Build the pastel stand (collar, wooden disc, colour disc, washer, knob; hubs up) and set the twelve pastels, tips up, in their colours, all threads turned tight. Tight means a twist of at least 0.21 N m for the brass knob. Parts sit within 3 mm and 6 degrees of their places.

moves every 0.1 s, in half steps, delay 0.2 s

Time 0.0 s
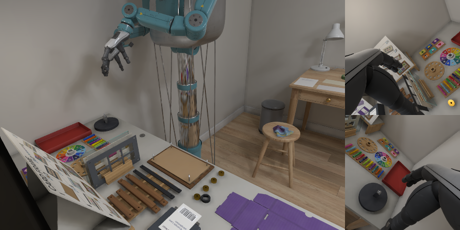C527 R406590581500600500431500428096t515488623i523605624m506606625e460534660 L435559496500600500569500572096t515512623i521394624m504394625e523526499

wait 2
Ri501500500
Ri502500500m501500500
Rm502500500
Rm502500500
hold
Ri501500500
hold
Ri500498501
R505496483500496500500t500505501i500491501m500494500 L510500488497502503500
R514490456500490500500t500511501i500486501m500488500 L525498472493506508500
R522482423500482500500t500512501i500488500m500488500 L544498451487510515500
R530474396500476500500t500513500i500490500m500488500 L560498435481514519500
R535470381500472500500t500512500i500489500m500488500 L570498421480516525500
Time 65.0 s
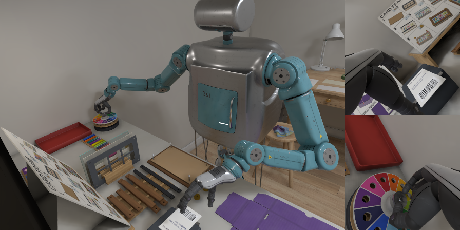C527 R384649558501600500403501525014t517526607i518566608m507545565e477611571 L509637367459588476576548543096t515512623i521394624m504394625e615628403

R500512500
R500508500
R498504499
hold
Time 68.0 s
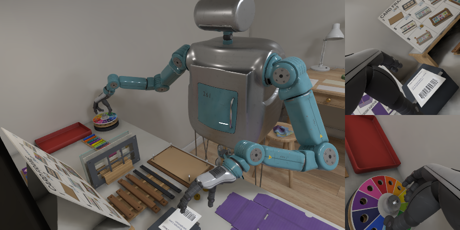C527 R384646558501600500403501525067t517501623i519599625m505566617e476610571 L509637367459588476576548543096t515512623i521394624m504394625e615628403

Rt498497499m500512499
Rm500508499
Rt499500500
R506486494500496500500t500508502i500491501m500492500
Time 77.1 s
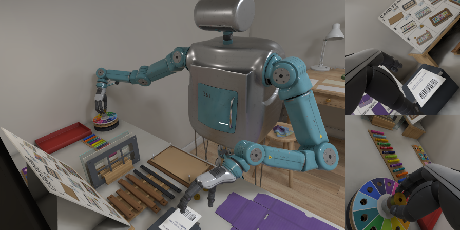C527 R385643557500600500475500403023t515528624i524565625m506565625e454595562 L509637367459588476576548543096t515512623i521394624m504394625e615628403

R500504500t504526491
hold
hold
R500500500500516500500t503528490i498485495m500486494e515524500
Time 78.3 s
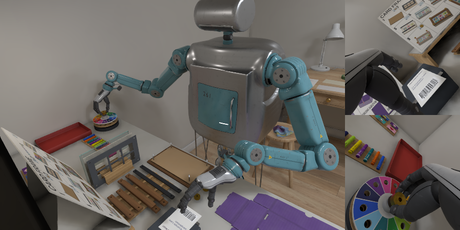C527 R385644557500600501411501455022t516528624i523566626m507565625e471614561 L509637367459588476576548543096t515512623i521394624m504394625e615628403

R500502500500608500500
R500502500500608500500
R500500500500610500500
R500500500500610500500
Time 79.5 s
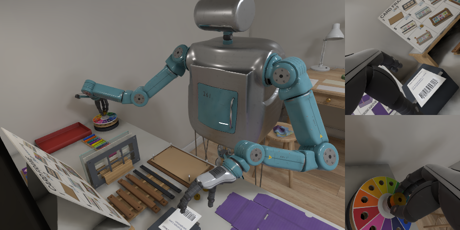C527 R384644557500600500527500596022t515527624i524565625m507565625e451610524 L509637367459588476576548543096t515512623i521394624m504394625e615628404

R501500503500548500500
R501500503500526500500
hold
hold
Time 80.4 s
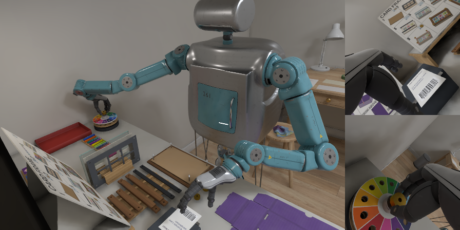C527 R384644557500600500563500577022t514527624i524565625m506565625e440590525 L509637367459588476576548543096t515512623i521394624m504394625e615628403

R497502501500446500500t501499500i500502500m500501500
R500502500500426500500t501498500i500503500m500502500
R501502498500410500500t501493499i500507500m500507499
R501502498500398500500t500495500m500507499
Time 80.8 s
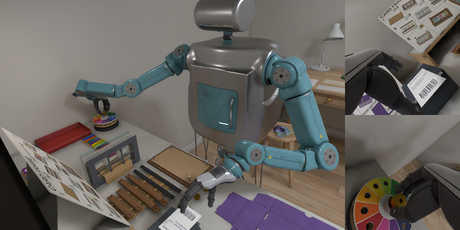C527 R384644557500600500544500590028t514524625i524567625m506568626e445600523 L509637367459588476576548543096t515512623i521394624m504394625e615628403

R502502501500390500500m500505500e579578549
R502500501500386500500m500501500
R500500500500384500500t500501500
R500500500500384500500
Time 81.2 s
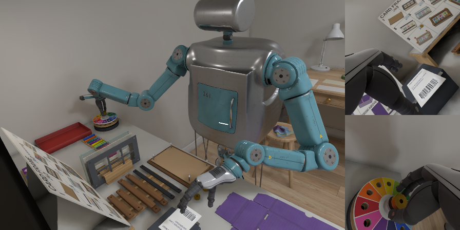C527 R384645557500600500475500597040t515519624i524573625m506574625e460619528 L509637367459588476576548543096t515512623i521394624m504394625e615628403

R500498500500384500500
R499498502498384499500
R499500502498384499500
R499500502498384499500
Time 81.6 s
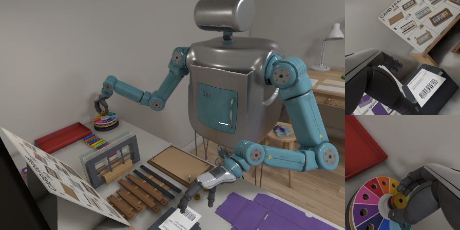C527 R384645557500600501411500546039t515519625i524574625m506574625e472625542 L509637367459588476576548543096t515512623i521394624m504394625e615628403

R497498501498386499500
R497498501498386499500
R499500502498388499500
R498500499498394499500
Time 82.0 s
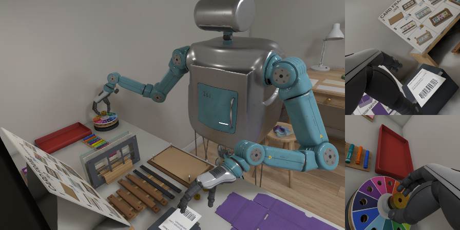C527 R384645557500600501406501465039t515520625i524574625m506574625e472618558 L509637367459588476576548543096t515512623i521394624m504394625e615628403

R498498499498404499500
R499496502498438499500
hold
R502500501500496500500
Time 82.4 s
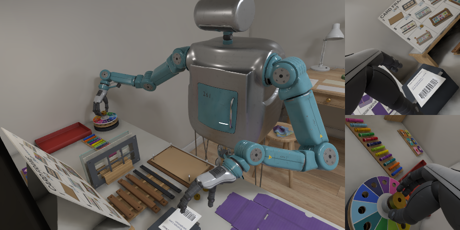C527 R384645557500600501457501410039t515520625i524574625m506574625e459601563 L509637367459588476576548543096t515512623i521394624m504394625e615628403

hold
hold
R502502501500504500500t500506500i500495500m500495500
R506502502500506500500
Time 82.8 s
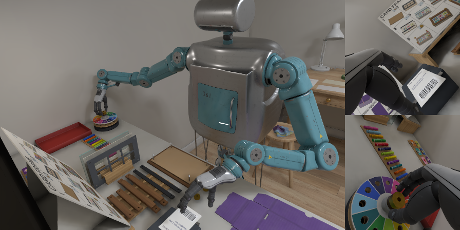C527 R384644557500600500467500406039t515520625i524574625m506574625e456597562 L509637367459588476576548543096t515512623i521394624m504394625e615628403

R506502502500508500500i500495500m500495500
R502502501500506500500t500505500i500495500m500495500
R500502500500506500500t500505500i500495500m500495500
R500500500500510500500t500505500i499500500m500501500
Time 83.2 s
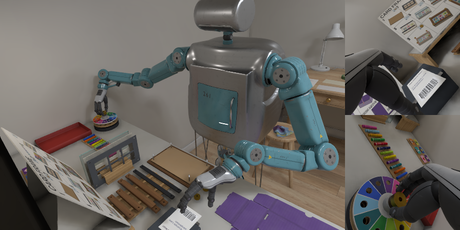C527 R385645557500600500463500407029t515525625i524569625m506569625e457599563 L509637367459588476576548543096t515512623i521394624m504394625e615628403

R500500500500528500500t501506498i499497499m500498499
R500502500500548500500t502518494i498491497m500492496
R501502498500576500500t504528489i498485495m499486494e557568492
R501500498500598500500t504529489i498484495m499486495
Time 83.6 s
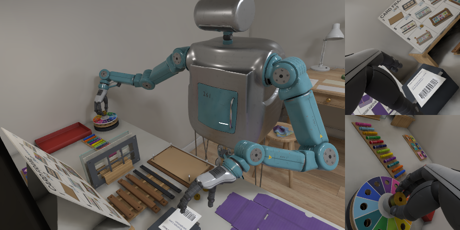C527 R384645557500600500454500411025t514527625i524568626m506568625e460602563 L509637367459588476576548543096t515512623i521394624m504394625e615628403

R500500500500610500500t505529489
R500500500500612500500e544560459
R500500500499612502500
R498500499499612502500
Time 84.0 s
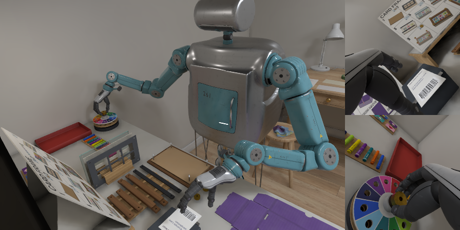C527 R385645557501600500410501457021t514529624i524566625m506565624e472616561 L509637367459588476576548543096t515512623i521394624m504394625e615628404

R498500499500612500500
R498500499500612500500
R497500501502612501500
R497500501503612499500
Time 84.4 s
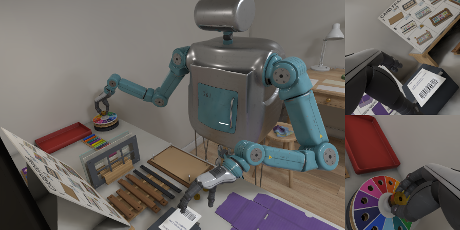C527 R385645557500600500406500535021t514529624i524566625m506565624e474624548 L509637367459588476576548543096t515512623i521394624m504394625e615628403

R497500501501612498500
R497500501500612500500
R499500504503612499500
R499500504501608498500
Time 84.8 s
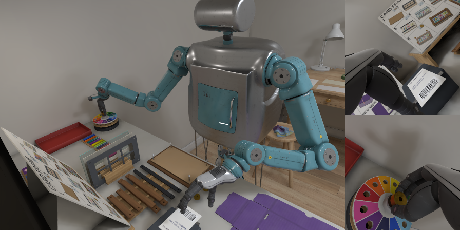C527 R385645557500600499460501592021t514529624i524566625m506565624e464622532 L509637367459588476576548543096t515512623i521394624m504394625e615628403

R499498504501590498500
R501498504501572498500
R501500504500564500500
R501498504500552500500
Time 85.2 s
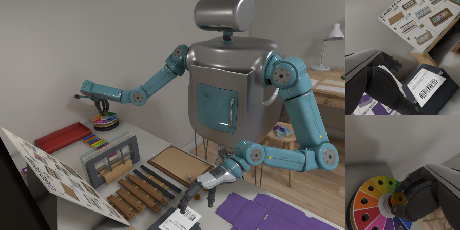C527 R384645557500600500533500595021t513529624i524566625m506565625e448606523 L509637367459588476576548543096t515512623i521394624m504394625e615628403

R501498504501528498500
hold
R503498505500502500500
hold
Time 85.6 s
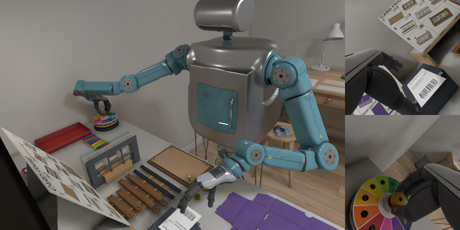C527 R384645557500600500563500578021t513529624i524566625m506565625e440591525 L509637367459588476576548543096t515512623i521394624m504394625e615628403

Rt506530488m500489495
Rt506526491i498487496m500490496
R499498504499498497500t502511497i499495498m500496498
R497498503499494497500t499500500i500501500m499500500
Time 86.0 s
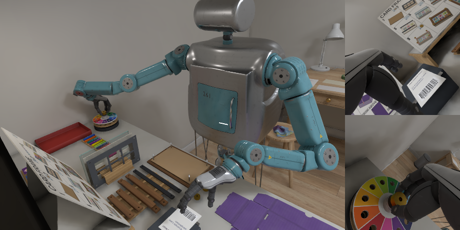C527 R384645557499600501564500577021t513529624i524566625m506565625e440591525 L509637367459588476576548543096t515512623i521394624m504394625e615628403

R494498505498484499500t500499500i500501500m500501500
R497500503500472500500t500498500i500501500m500501500
R499500502500450500500t501498500i500502500m501501500
R500502500499428497500t501496500i500504500m500503500
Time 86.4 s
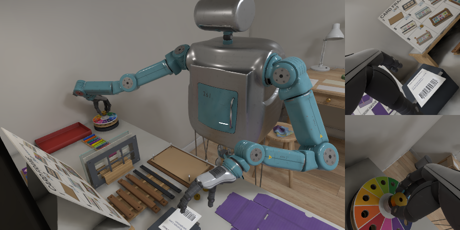C527 R384645557500600500560500580025t513527624i524568625m505567625e441592525 L509637367459588476576548543096t515512623i521394624m504394625e615628403

R500502500499412497500t501493499i500506500m501507499
R500502500500400500500t501494500i500504500m501507500
R500500500500390500500t501497500m501503500e579580549
R502498501500386500500
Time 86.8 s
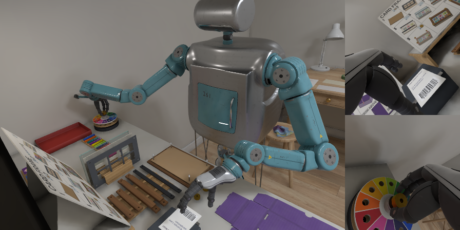C527 R384645557500600500518500598033t514523624i524571625m506571625e451610524 L509637367459588476576548543096t515512623i521394624m504394625e615628403

R499498502500384500500
R499498502500384500500
R499498502498384499500
R499498502498386499500
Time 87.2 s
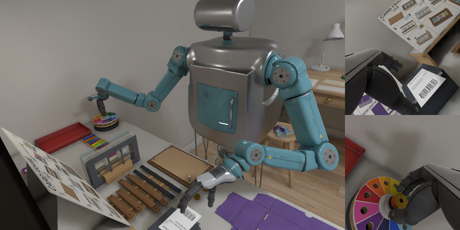C527 R384645557500600500441500580039t514519624i524573625m507574625e467623535 L509637367459588476576548543096t515512623i521394624m504394625e615628403

R497498501498386499500
R497498501497384501500
R497498501497384501500
R499498502498384499500
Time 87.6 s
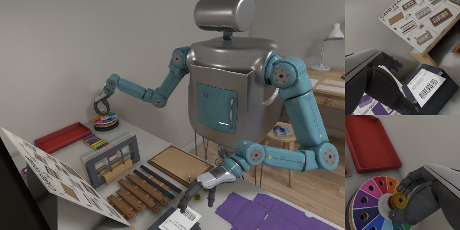C527 R384645557501600501401501510039t514519624i524573625m507574625e474623551 L509637367459588476576548543096t515512623i521394624m504394625e615628403

R498498499498386499500
R498498499498394499500
R498498499498402499500
R499496502498430499500
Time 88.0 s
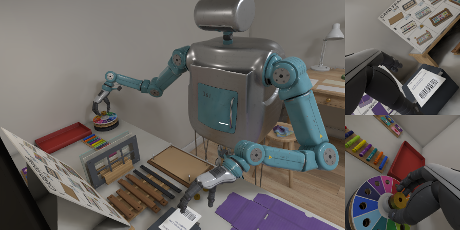C527 R384645557500600501426501433039t514519624i524573625m507574625e468611563 L509637367459588476576548543096t515512623i521394624m504394625e615628403

hold
R501500503500494500500
hold
R500500500
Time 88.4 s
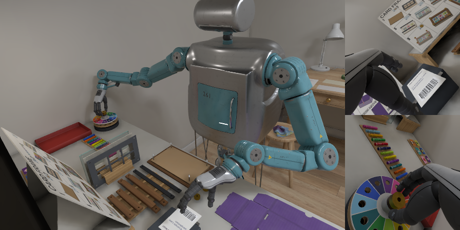C527 R384645557500600500466500406039t514519624i524573625m507574625e456597562 L509637367459588476576548543096t515512623i521394624m504394625e615628403

Rt501504500i500497500m500496500
R504500501500504500500t501506500i500496500m500495500
R506500502500506500500i500496500
R506500502500506500500t500504500i500496500m500495500
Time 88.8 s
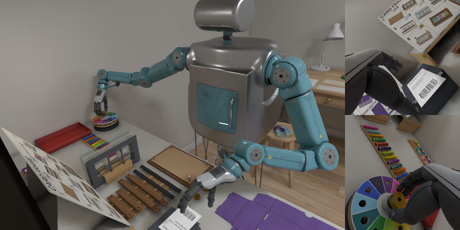C527 R384645557500600500466500406035t515521624i524572625m507572625e456597562 L509637367459588476576548543096t515512623i521394624m504394625e615628403

R502500501500506500500t500504500i500496500m500495500
R500500500500508500500i500496500m500501500
R500500500500514500500t500504500i500501500m500501500
R500502500500530500500t500507498i499497499m500495498
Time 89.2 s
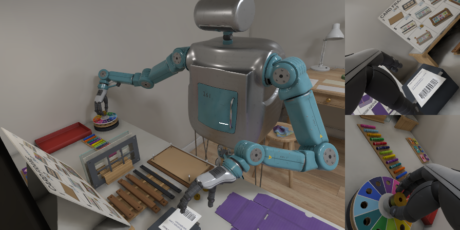C527 R385645557500600500462500408026t515526624i524568625m507568626e458599563 L509637367459588476576548543096t515512623i521394624m504394625e615628403

R500502500500554500500t502517495i498491498m499489497
R500500500500580500500i498490498e561570494
R500500500500600500500t503519494i498490497m500491497
R500500500500610500500t504522492i498488496m500490496
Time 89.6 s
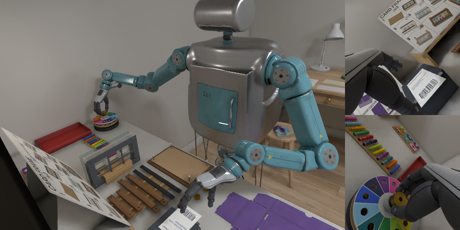C527 R385645557500600500437501422023t514529624i524567625m506567625e464605564 L509637367459588476576548543096t515512623i521394624m504394625e615628403

R500500500500612500500t504525491i498487496m500489496e541558456
R500500500499612502500t504527490i498485496m499487495
R500500500500612500500
R500500500502612501500i498485495
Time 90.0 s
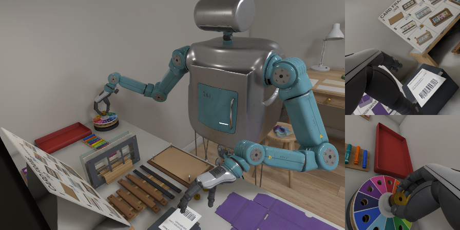C527 R385645557501600500401501489022t515529624i524567625m506566625e475619558 L509637367459588476576548543096t515512623i521394624m504394625e615628403

R499500502502612501500
R499500502500612500500
R499500502500612500500
R499500504503612499500
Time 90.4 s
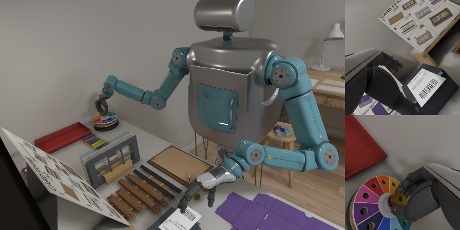C527 R385645557500600499423500564022t515529624i524567625m506565625e472625544 L509637367459588476576548543096t515512623i521394624m504394625e615628403

R499500504503612499500
R499500504502612501500
R501500504502604501500t504528489m500489496
R501498504502586501500
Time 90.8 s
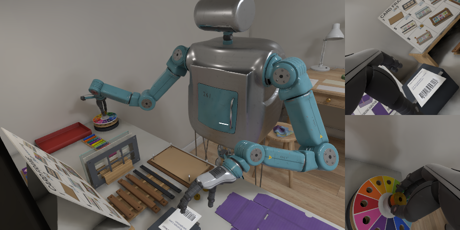C527 R385645557500600499493501600022t514529624i524566625m506565625e459618529 L509637367459588476576548543096t515512623i521394624m504394625e615628403

R501500504502570501500
R501500504502562501500
R501500504500546500500
R503500505500524500500
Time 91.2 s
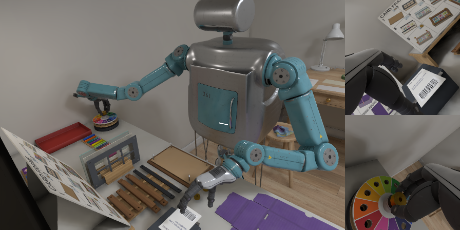C527 R384645557500600500551500586022t514529624i524566625m506565625e445601523 L509637367459588476576548543096t515512623i521394624m504394625e615628403

hold
hold
R499498504500496500500t503522492i498490497m500492496
R495498503500492500500t501508498i499496499m500497499
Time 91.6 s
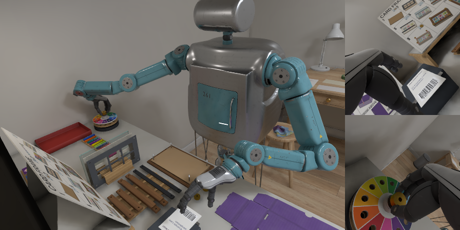C527 R384645557500600500564500577022t514528624i524566625m506564625e440591525 L509637367459588476576548543096t515512623i521394624m504394625e615628403

R495498503500482500500t500499500i500501500m500501500
R497498503499468502500t500499500m500501500
R497500503499444502500t500498500i500501500m500501500
R497502501500424500500t500498500i500502500m500501500
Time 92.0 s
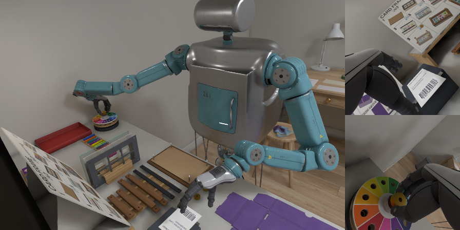C527 R384645557501600500557500582025t514526624i524568625m506566625e441592525 L509637367459588476576548543096t515512623i521394624m504394625e615628403

R500502500500410500500t501494500i500506500m500505500
R500502500500398500500t501493500m501507499e577588536
R502502501500388500500t501495500i500503500m501505500
R502500501500382500500t500499500i500501500
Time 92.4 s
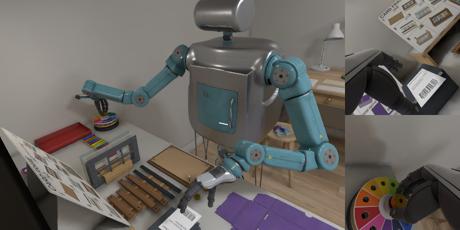C527 R384645557500600500505500600033t514522624i524571625m505570625e452611524 L509637367459588476576548543096t515512623i521394624m504394625e615628403

R500500500500380500500
R499500502500382500500t500501500e559522581
R499500502500382500500
R499500502498382499500
